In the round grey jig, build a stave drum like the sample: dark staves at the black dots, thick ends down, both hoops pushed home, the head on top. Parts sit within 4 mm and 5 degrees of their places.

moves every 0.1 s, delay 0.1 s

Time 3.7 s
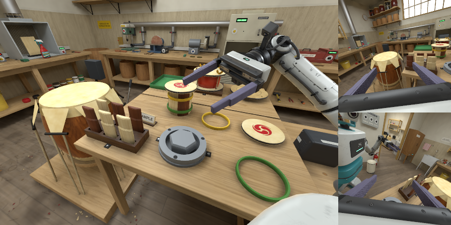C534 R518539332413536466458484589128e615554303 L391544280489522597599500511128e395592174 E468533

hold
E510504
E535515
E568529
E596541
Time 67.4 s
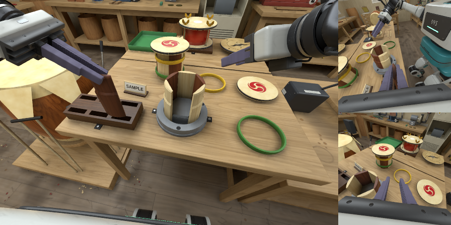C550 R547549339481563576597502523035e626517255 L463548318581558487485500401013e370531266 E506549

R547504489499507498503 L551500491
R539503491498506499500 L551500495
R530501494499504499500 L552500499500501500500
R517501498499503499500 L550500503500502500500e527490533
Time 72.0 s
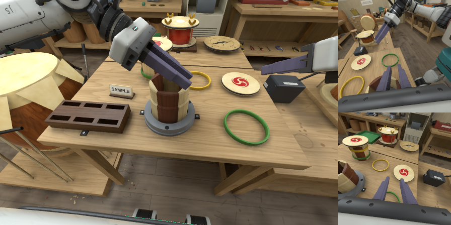C550 R572551333491564576599500512038e634525239 L513551319581557484481499402023e392526291 E506549

L500500500 B500500456
B500500472
R499500501
R498500501 L498500500
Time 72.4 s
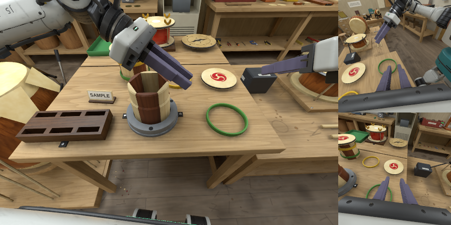C550 R571551333491564576599500512038e634525236 L513551319581557484481499402023e393526293 E506549

hold
hold
hold
hold
R503506499499502500503 L499506494501494501504
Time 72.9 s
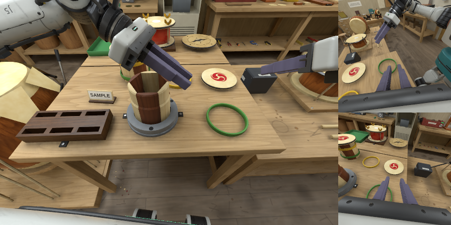C550 R571551334491564576599500512038e635525236 L512551319581557484481499402023e393526293 E506549

R507513499499504500506 L498513488502488501508
R508515498499504500500 L500516487502485501500
R507515498498504500505 L504517490501483502508
R508516499498504500500 L508517493501482502500
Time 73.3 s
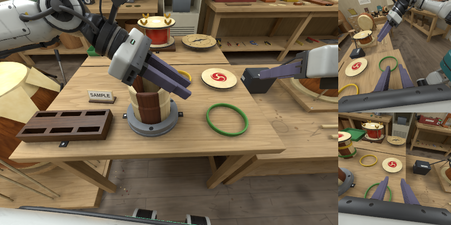C550 R574556333494565576600500507044e635526236 L512556315581558498496502400031e388524289 E506549

R509517501498504499505 L510516495501482501503
R509518501497504499500 L512515497500483501500
R509519502497504500505 L513514499499483501500e519487512
R510519502497505500500 L515514501499483501500
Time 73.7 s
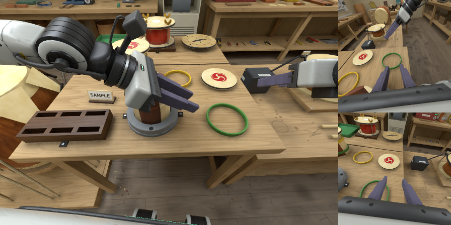C550 R577563333500568573600500501054e635528236 L516563312578560520523503403037e390513287 E506549

R509519500497505500504 L516514503500482500505
R509518496497505500500 L518514505500481500500
R510517491498506500503 L518512506499481499500
R510516490499506500500 L517512507499481499500e546505521
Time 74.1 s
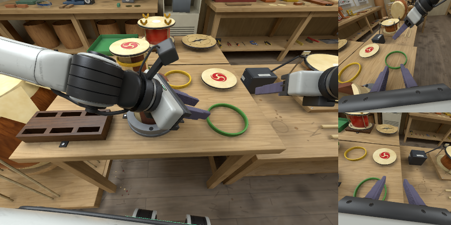C550 R581572333505571570600500493063e635529237 L524570313569561539548503412042e404515298 E506549

R510516490499506500500 L514513508499482500505
R510515488499505500500 L512513509499482501500
R508514488499505500504 L509513510499482501503
R507513487500505501500 L505512513498482501500
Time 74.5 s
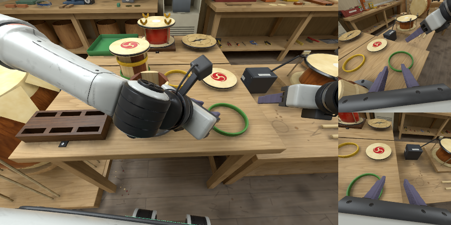C550 R586578328511572568599500485066e636532233 L530575316555562556570502429047e425517306 E506549

R507512487500505501500 L501512517497482501503
R506513489500504500500 L495511521496482501500e520502502
R505512491500503500500 L487511526495483502503
R502511494500503500500 L482513531495484502500
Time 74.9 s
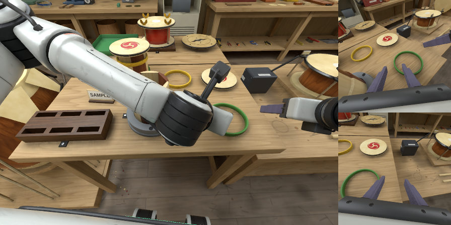C550 R589584323515572567597500477070e636534229 L531581324537565566587500451053e438520308 E506549

R501511498500502500503 L481516532494485502500
R501511500 L486518527495489502500
R502510500500501500500 L494519519497493501500
R501506499 L499513510
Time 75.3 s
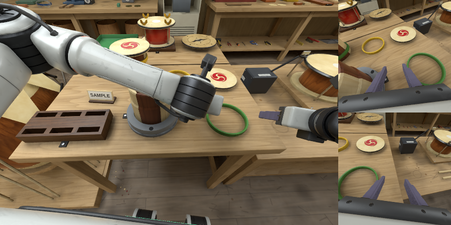C550 R590590321517572567597500475070e637535229 L524588337520572566596500471056e438524308 E506549

hold
hold
R500500500
L500500500
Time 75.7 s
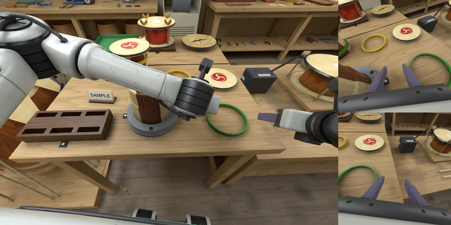C550 R590591321518572567597500474073e637536229 L523591339518573566597500474056e439526309 E506549

hold
hold
R497507501 L502507499
R495514502 L505514498
R495516502 L506516499
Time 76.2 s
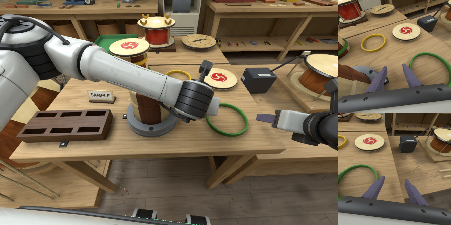C550 R589593321518572567597500474073e637536230 L524593339518573566596500474056e439527309 E506549

R495515501 L505515499e509505500
R494511501e498498512 L505511499e505500500
R494507502 L506507498e507504500
R492503503500499500500 L509503498500501500500
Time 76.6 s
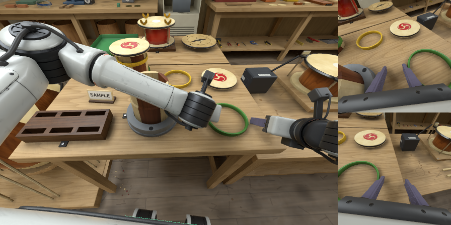C550 R587599322518572567597500474073e636536234 L526599339518572566596500474056e443529309 E506549

R489502503499498500500 L512501497500502500500
R488500505500497500500 L513500497500503500500
R484500506500495501500 L516500495499504499500
R484500505 L516500494499505498500
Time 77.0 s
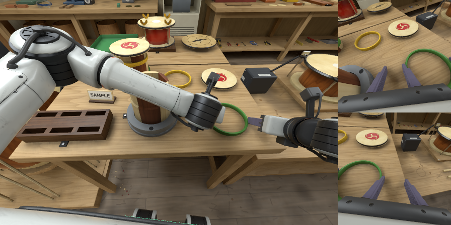C549 R585599323518572566597499475070e635536239 L529599339517572567596502473053e446530309 E506549

L516501492
R485501503501496502503
hold
hold
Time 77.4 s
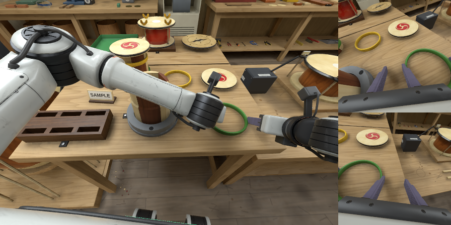C549 R585599324519572566597497475069e635535240 L529599340517572567596503473052e447530309 E506549

hold
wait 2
R486485503 L515485492
R486467503 L515468492
R485453504501495503500 L514452491499503496500
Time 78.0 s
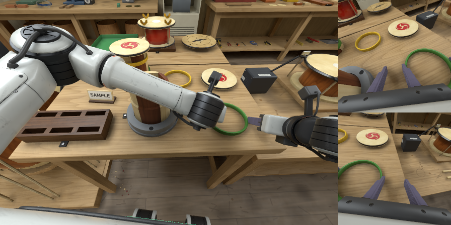C550 R585597323519573566597497475069e635535239 L529597339516572567596503473053e446529309 E506549

R484447504501494503500 L513446490499502496500e498471495
R481445505501494504500 L509444490e494470494
R474446505501494504500 L503445491499503496500e488473494
R464450506502494503500 L493449492499502495500
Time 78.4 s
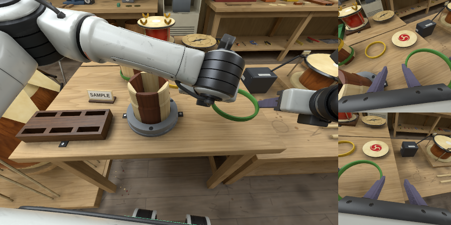C550 R583576324517573566597497477068e634529238 L527576339514572568597504475052e444517307 E506549

R455456507502493503500e485471529 L484456493498502495500
R445466508e479468536 L474466493
R438476508502494504500e472470541 L467476494499503496500
R433486508502493504500e468474542 L463486495499502496500
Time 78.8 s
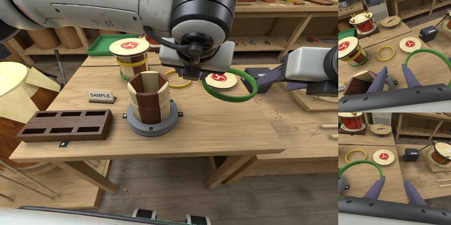C550 R571557326516573566598497480068e628517251 L514557339512572568598504479052e431508304 E506549

R432493508502493504500 L461494495
R431497508502493504500 L460497495499503495500
R430499507502493504500 L460499496499502495500
R430499507502493505500e453486533 L460499497499502496500e450511476
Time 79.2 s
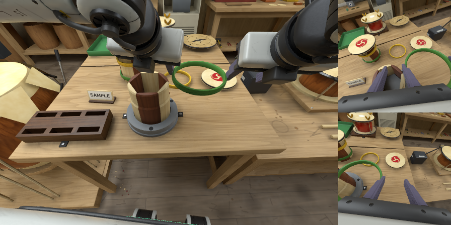C550 R548554329514573567599496484068e612506269 L491554339510572568598503482052e409510298 E506549

R431498507502493505500e453488528 L461499497499502496500
R437498506e457492523 L467499496
R444498505501494505500e463496517 L474499496499503496500
R454499504 L485500496
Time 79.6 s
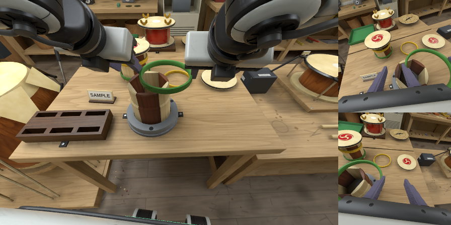C550 R525554331512573567599496487068e592501281 L468554339508572569599503486052e388516286 E506549

R463500502 L494500497
R471501501502495505500 L502503497
R476503501 L507505496
R481504501 L511505496
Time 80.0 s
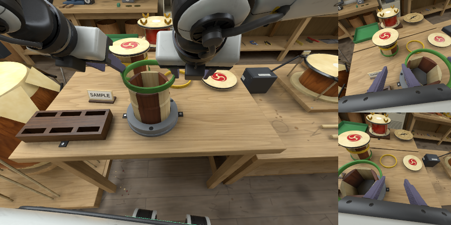C550 R515555332511573567599495488068e582500285 L457554340507572569599503487052e380519279 E506549

R483503500 L514505496
hold
R485499500 L516501496
hold
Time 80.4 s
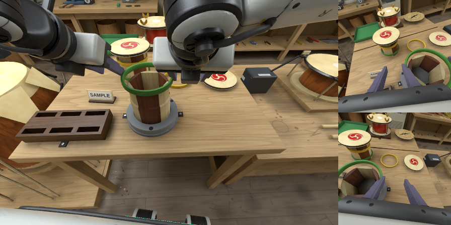C550 R514557332511573567599496489068e581500286 L456556340507572569599503487052e379521278 E506549

hold
R484502500 L515505496
R484507500502496504500 L515511495500505495500
R484513500 L515516495
R484517500 L516519496
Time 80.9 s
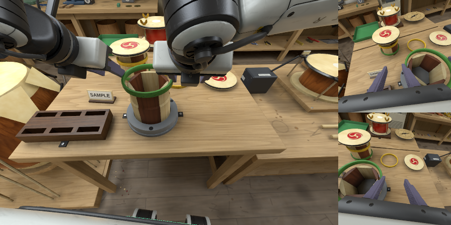C550 R514559332511573568599495489068e581501286 L456559340507572569599503487052e379522278 E506549

R485519500 L516520496
R485518499 L516520495
R484517499 L515519495
R484516500 L516518496e499505500
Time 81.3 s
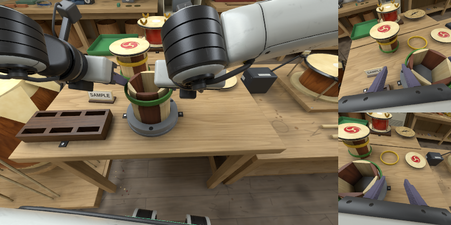C550 R514567332511572568599495489068e580505288 L456567340507572569599503487052e378526278 E506549

R485515500 L516516496
R485513500 L516514495
R485512500 L516513495
R485514501501496504500e496505503 L516515496
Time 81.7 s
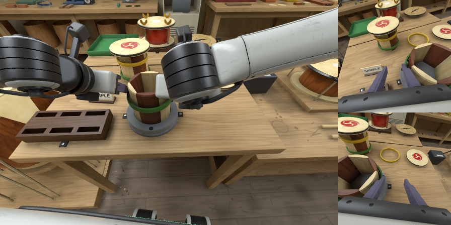C549 R514574332511572568599495489068e579509290 L456574340507571570599502487052e377528278 E506549

R484513501 L515515496
R485509500 L516511495
R486507500
hold
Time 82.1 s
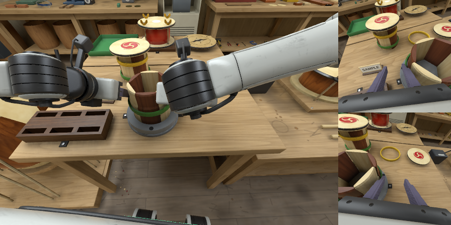C549 R513578333511572569599496489068e579510291 L456579340507571570599502487052e377531278 E506549

hold
R485500500
R486500500 L515501495499505496500
R493500500500498502500 L508500497499503498500
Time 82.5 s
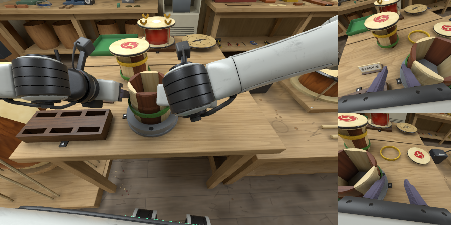C550 R513579332511572569599496489068e578511291 L456580340507571570599502487052e377531278 E506549

R501499499500500501500 L500500500500501499500
R506498499 L495498501500500499500
R510495501500499501500 L492496501
R515485510498495501500 L490487501
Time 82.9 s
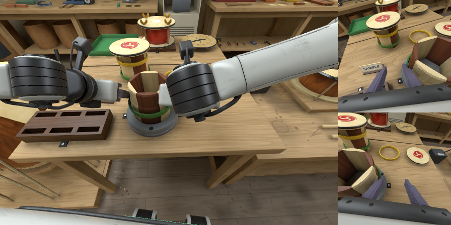C550 R516579332511572569599496489072e580510290 L454579340506571570599503488056e377531277 E506549

R518475520496491501496 L491481501
R521475530494487502500 L495486500
R521480538493484502492
R521486542495482501500e532508483
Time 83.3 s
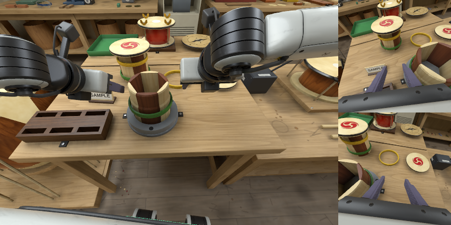C550 R524569343499577564600498504064e595509284 L451574340507571570599502488056e374530273 E506549

R521491542498482501496
R521499539502482501500
R519507537507483502496
R516513532511485504500
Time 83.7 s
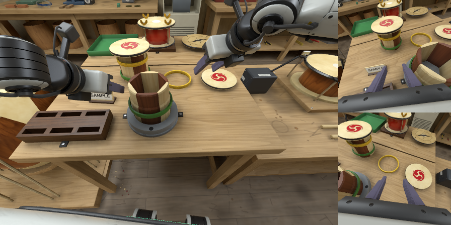C550 R533567361480577560595500531056e607515278 L451574340507571570599502487056e374530273 E506549

R514517527513487505496
R512521525514489506500
R509524525515492506494
R503526528513500506500
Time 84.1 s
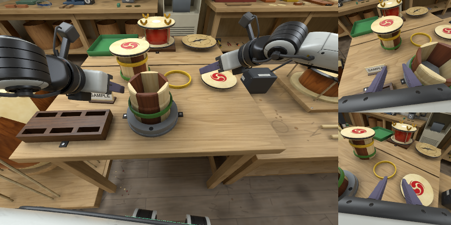C550 R539575373463562569588500548046e616528273 L451574340507571570599502487056e374530273 E506549

R496525530510507505500
R489518525504513502500
R485510519499517500496
R484504514497519499500e468505526
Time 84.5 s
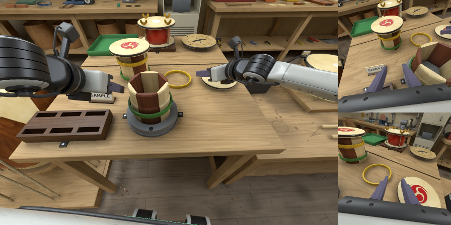C550 R537585385469553579593499537042e612540277 L451574340507571570599502488056e374530273 E506549

R484504512496519499500 Le499498499
R485505513495519500500
R486509514495518500500
R489514514496514500500
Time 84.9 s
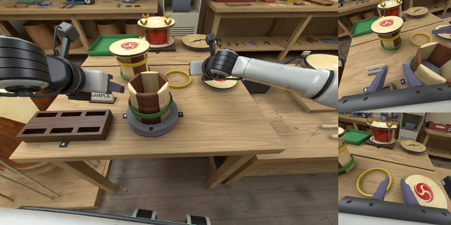C550 R530587391492559581600500509042e596542289 L451574340507571570599502488056e374529273 E506549

R492514513497509500497
R496509507
R499503502500501500500
hold
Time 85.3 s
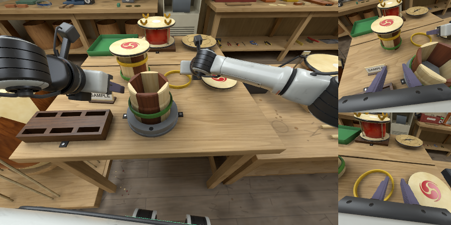C550 R527592395502562579600500497040e583544294 L451574340507571570599502488056e374529273 E506549

hold
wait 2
R499506500
R498512500500500500495
R499515500
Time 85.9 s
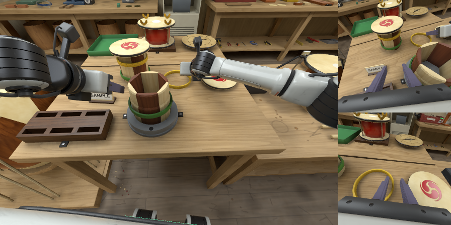C550 R527594395502562579600500497039e583544294 L451574340507571570599502488056e374529273 E506549

R500513500500500500489
R500510500
R500505501
R500502500
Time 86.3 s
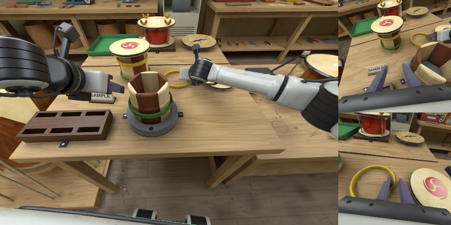C550 R527599395502562579600500497028e582547294 L451574340507571570599502488056e374529273 E506549

hold
hold
R500500500500500500472
hold
